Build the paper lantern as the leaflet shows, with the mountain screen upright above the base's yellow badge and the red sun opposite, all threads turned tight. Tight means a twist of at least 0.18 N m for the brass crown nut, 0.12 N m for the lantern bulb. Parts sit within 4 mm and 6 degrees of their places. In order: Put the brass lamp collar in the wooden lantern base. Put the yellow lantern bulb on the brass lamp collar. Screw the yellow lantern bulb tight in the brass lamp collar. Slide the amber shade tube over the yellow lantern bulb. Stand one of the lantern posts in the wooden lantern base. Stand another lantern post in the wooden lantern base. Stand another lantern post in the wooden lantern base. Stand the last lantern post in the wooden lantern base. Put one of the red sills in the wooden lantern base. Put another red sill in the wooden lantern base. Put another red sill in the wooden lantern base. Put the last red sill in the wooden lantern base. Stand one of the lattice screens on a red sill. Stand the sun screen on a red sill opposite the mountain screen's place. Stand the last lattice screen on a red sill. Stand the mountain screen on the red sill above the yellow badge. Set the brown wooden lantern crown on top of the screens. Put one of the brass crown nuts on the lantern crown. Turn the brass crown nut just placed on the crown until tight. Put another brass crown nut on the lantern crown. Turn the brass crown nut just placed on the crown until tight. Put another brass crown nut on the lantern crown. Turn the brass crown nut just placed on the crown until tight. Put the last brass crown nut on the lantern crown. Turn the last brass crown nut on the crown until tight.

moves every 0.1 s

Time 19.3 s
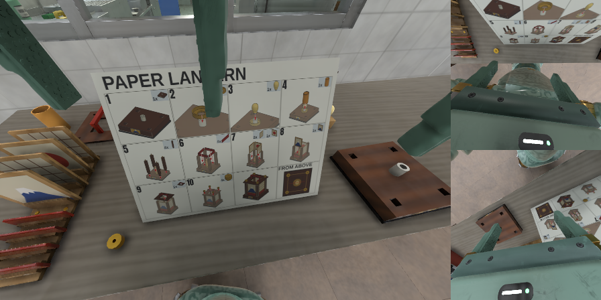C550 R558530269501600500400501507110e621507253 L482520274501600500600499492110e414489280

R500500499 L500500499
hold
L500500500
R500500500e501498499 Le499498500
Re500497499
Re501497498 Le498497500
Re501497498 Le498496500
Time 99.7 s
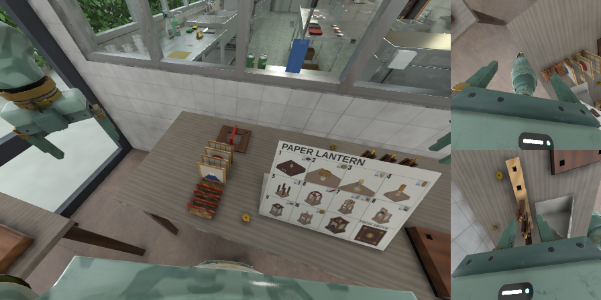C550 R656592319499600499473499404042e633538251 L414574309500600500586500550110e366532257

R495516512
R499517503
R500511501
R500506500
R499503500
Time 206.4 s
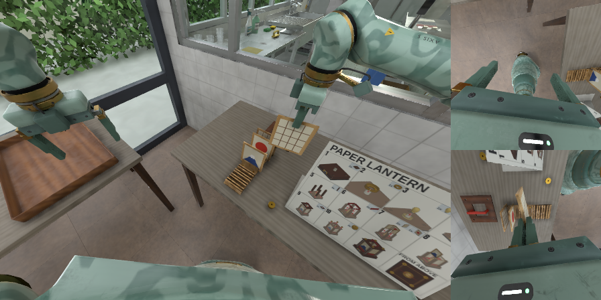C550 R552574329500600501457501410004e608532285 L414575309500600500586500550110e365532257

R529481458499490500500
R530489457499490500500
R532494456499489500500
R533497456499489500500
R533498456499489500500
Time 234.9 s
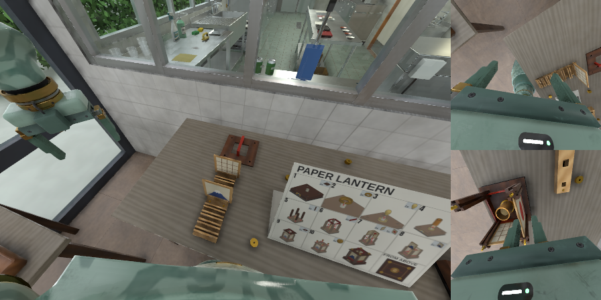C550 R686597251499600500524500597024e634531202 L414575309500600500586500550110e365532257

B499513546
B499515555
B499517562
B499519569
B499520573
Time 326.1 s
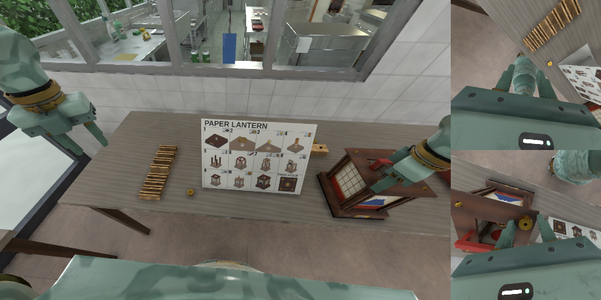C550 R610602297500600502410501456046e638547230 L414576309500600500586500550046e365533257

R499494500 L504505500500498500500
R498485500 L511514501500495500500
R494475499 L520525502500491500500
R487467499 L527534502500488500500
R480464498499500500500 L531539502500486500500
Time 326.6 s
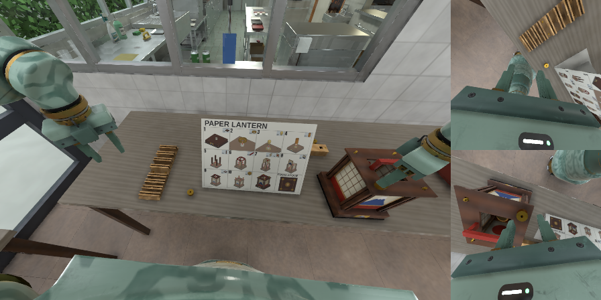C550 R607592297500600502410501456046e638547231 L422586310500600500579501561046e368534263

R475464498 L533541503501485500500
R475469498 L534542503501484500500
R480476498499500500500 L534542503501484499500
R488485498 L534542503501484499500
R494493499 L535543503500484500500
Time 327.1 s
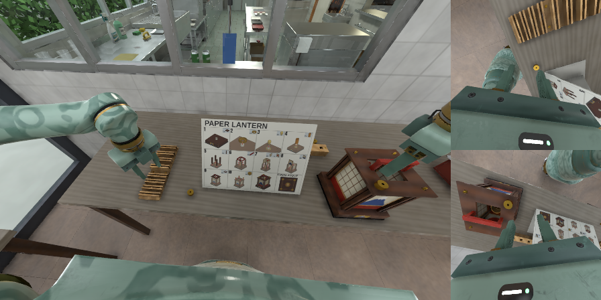C550 R597577296501600501410501456046e636548241 L440610312499600500558500581046e377541280

L535542503500485500500
L535542503501485499500
R500500499 L533543503501485499500
L530544503501486500500
L523539502501489500500
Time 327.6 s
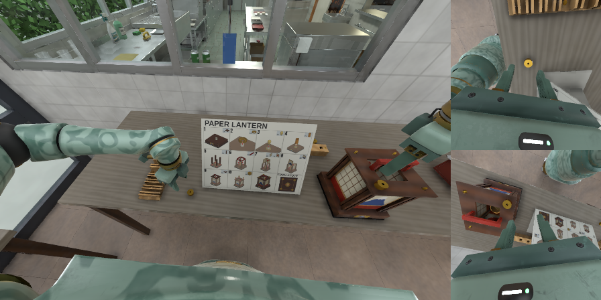C550 R596577296501600500410501456046e636548241 L457631313499600499536501593046e393557294

L513532501
L504523501501498499500
L500513500
L500507500
L500504500
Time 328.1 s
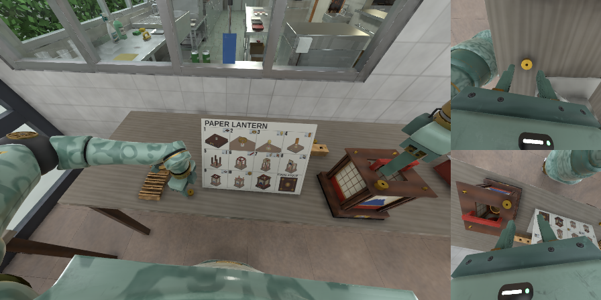C550 R596577296501600500410501456046e636548241 L462645314500600500528500596046e397564294

hold
L500500500
hold
hold
L500509500500501500500
L500518501
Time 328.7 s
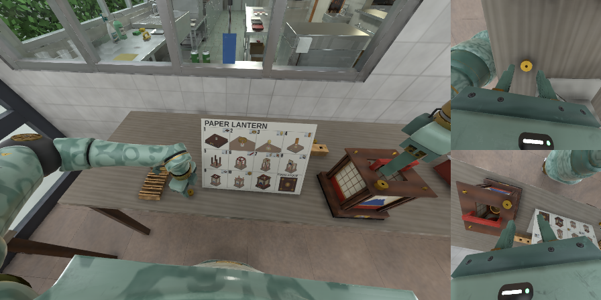C550 R596577296501600500410501456046e636548241 L462648314500600500529500596046e398565294

L500519501
L500515501
L500510500
L500506499501501500500
L500503499
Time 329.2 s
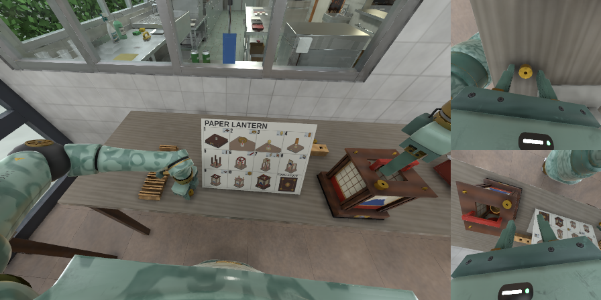C550 R596577296501600500410501456046e636548241 L462654314500600500530500595046e400569294

L500501500500500500500
hold
L500500500
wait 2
L500499500500500500473
hold
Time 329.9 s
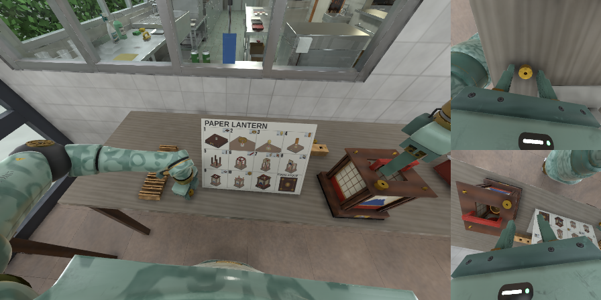C550 R596577296501600500410501456046e636548241 L462655314500600500530500595046e400569294

hold
hold
L500498499
L500488499500500500493
L499475500500500500504
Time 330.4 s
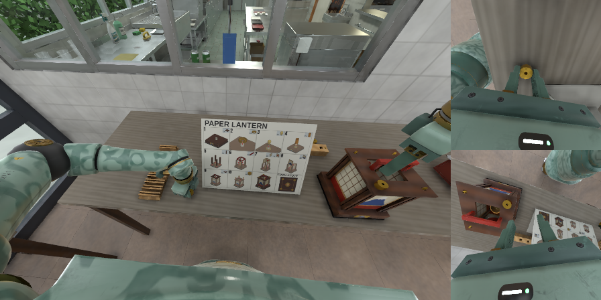C550 R596577296501600500410501456046e636548241 L462654314500600500530500595025e399568294

L500461500
L500451499
L500447499
L500446499
L500445499
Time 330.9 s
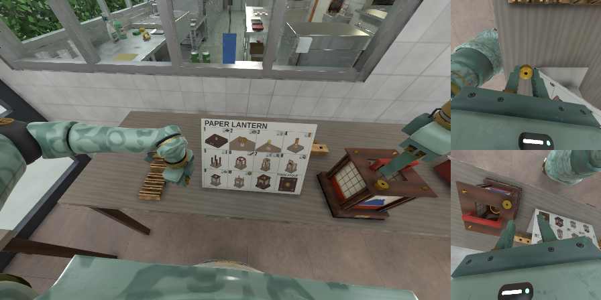C550 R596577296501600500410501456046e636548241 L462627314500600501530499595025e395554295

L500445499
L500445498
L500444499
L500446499
L500449499
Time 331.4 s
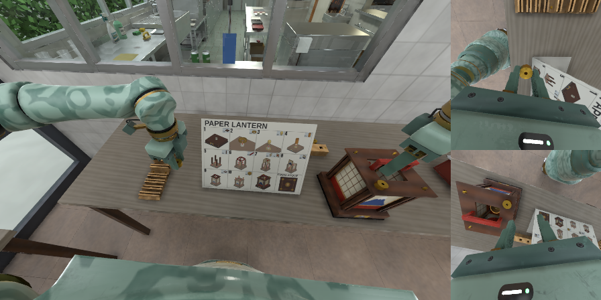C550 R596577296501600500410501456046e636548241 L462597314500600501530500596025e392538295

L500457499
L500469499
L500483500
hold
L500499500
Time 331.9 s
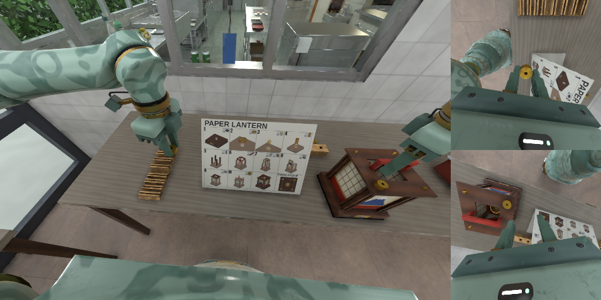C550 R596577296501600500410501456046e636548241 L462583314500600500530500596025e393530295

hold
hold
B501500496
B503500488
B506500479
B508500471
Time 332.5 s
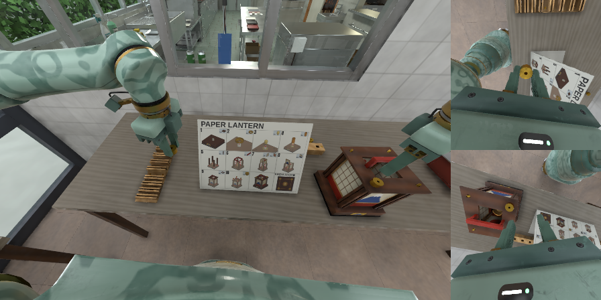C550 R596577296501600500410501456046e636548241 L462583314500600500530500596025e394531296

B510500464
B512500456
B515499449
B516499443
B517499437
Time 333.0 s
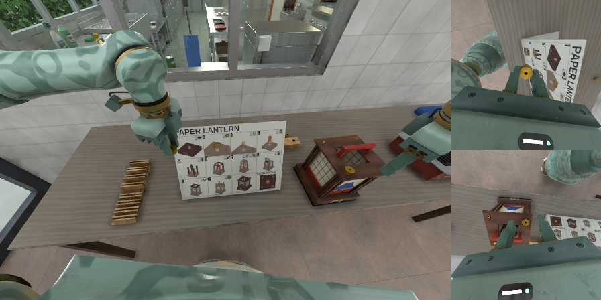C550 R596577296501600500410501456046e636548241 L462583314500600500530500596025e393531295

B519499431
B520499427
B521499424
B522499421
B523499419
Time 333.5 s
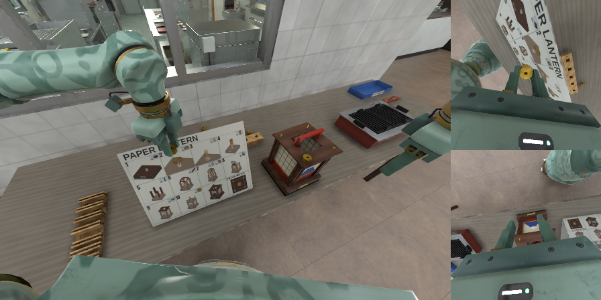C550 R596577296501600500410501456046e636548241 L462583314500600500530500596025e393531295

B523499418
L500499499501500500500 B522499418
B522498420
L500499499 B522498422
B521499424
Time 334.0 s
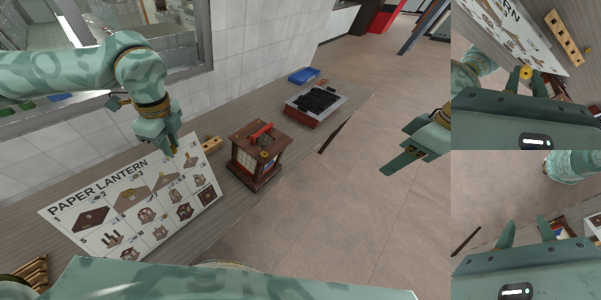C550 R596577296501600501410501456046e636548241 L462583314500600501530499596025e393530295

B520499427
B519499431
B518499437
B516500443
B514500449
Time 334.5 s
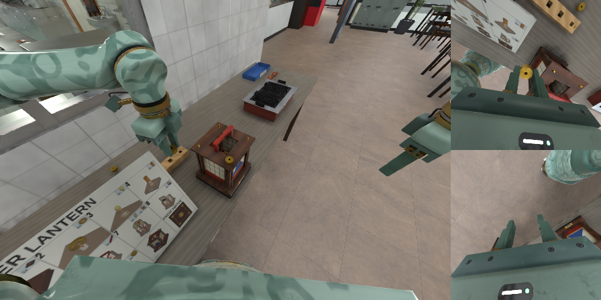C550 R596577296501600500410501456046e636548241 L462583314500600501530499596025e392530294

B512500456
B510500464
B508500472
B506499479
B503500488
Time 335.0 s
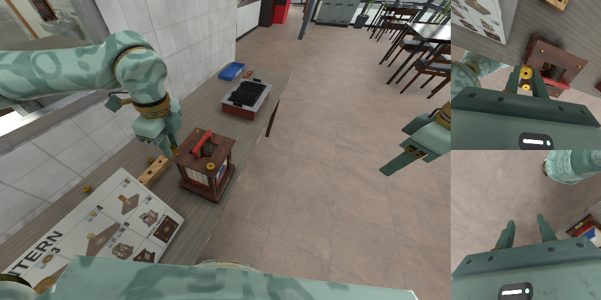C550 R596577296501600500410501456046e636548241 L462583314500600501530499596025e393530294

hold
hold
hold
hold
hold
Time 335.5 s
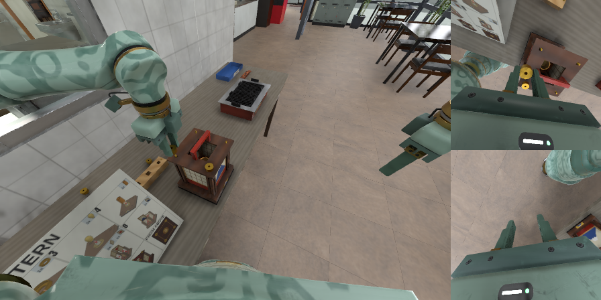C550 R596577296501600500410501456046e636548241 L462583314500600501530499596025e393530295

hold
hold
L495502509500503500500
L490505519500506500500
L488510521500507500500
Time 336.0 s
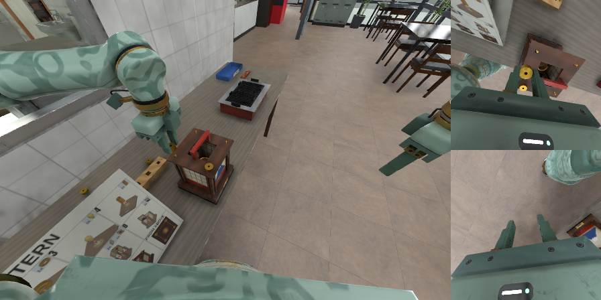C550 R596577296501600500410501456046e636548241 L460584318500600501534500594025e392531294

L488515519500506500500
L492517512501504500500
L497517506
L499513501
L500507500
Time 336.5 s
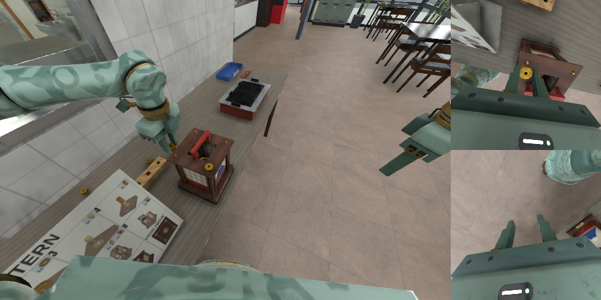C550 R596577296501600500410501456046e636548241 L456593324500600501540499592025e391535294

L500504499
hold
L500500500
hold
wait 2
L500500500499500500500
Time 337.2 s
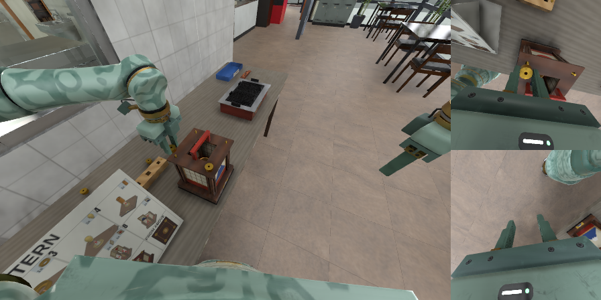C550 R596577296501600500410501456046e636548241 L456594324500600501540499592025e391535294

L500501501
L500501501499500500500
L500501502499500500500
L500502501
L500503500
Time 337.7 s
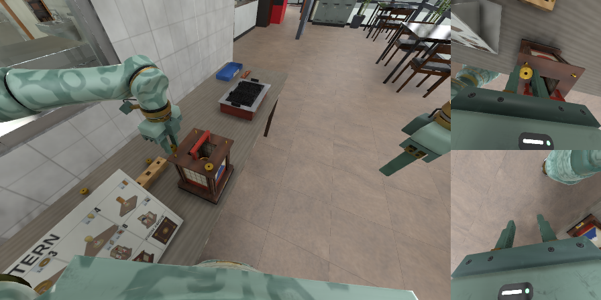C550 R596577296501600500410501456046e636548241 L456595325500600499540501592025e391536294

L500504500
L500505500
L500505499
L500505499
L500505500
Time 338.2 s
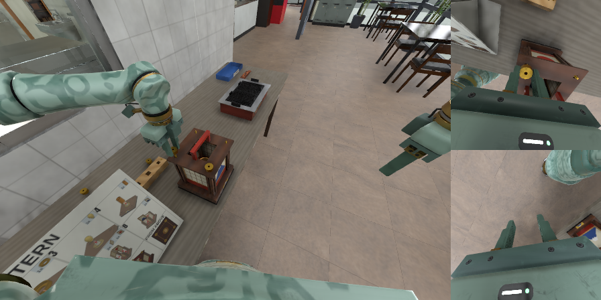C550 R596577296501600500410501456046e636548241 L456598325500600499540501592025e391537294

L500504500
L500504500
L500505500
L500505500
L500505499
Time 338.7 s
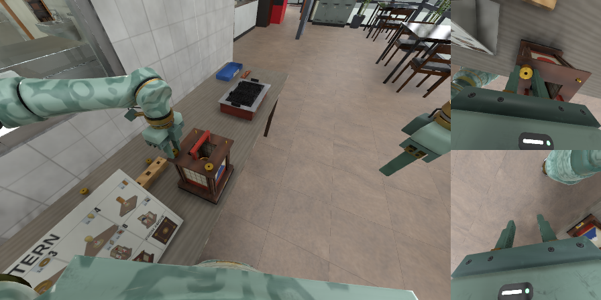C550 R596577296501600500410501456046e636548241 L456601325500600499540501592025e392539295

L500505499
L500504499
L500505499
L500500500
hold
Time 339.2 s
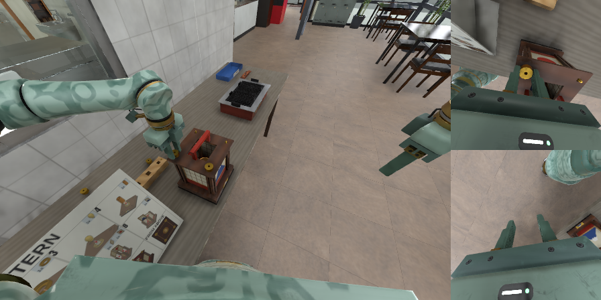C550 R596577296501600500410501456046e636548241 L457602325500600500540500592025e392539295

hold
hold
hold
hold
L499500499499523499500
L499500499499546499500
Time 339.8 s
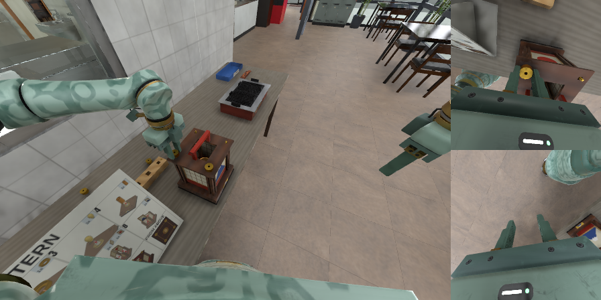C550 R596577296501600500410501456046e636548241 L457602325500600499544501590025e392538295

L500500499500554500500
L500500499500554500500
L500500500500555499500
L499500500499554499500
L499500500500554499500
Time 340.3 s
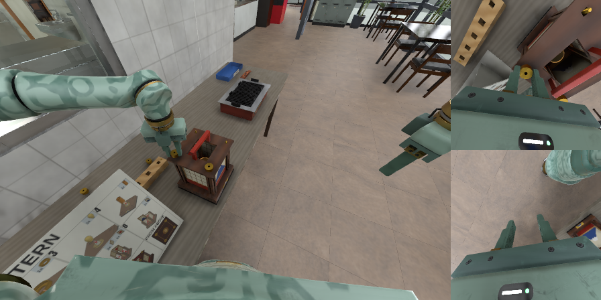C550 R596577296501600500410501456046e636548241 L456602325500600499600500499025e392533295

L500500500500550499500
L500500500500532500500
hold
hold
hold
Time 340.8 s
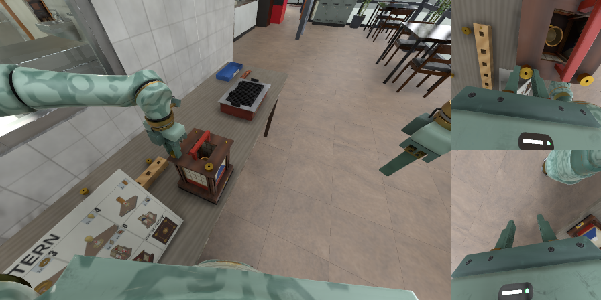C550 R596577296501600500410501456046e636548241 L456602325500600499588500453024e393531295

L500500500500478500510
L500500500500457500500
L500500500500449500500
L500500499500448501500
L500500499500448501500
